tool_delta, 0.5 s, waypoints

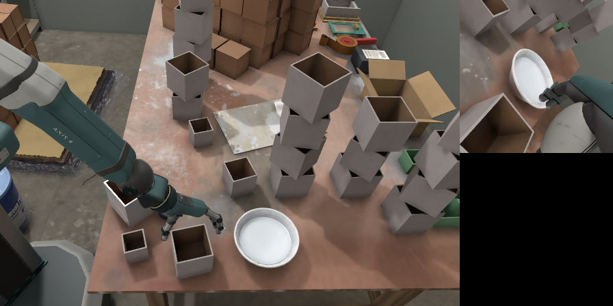R -35 774 423, 5 97 -25, 96 2 27, 96, tips 15 -19 119, 21 112 120, 4 113 122. Base. Camera 1709, 6 74 67, 100 -8 0

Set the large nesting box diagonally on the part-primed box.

R508500541501501500500t500499500i500500499m500501500 B500500500
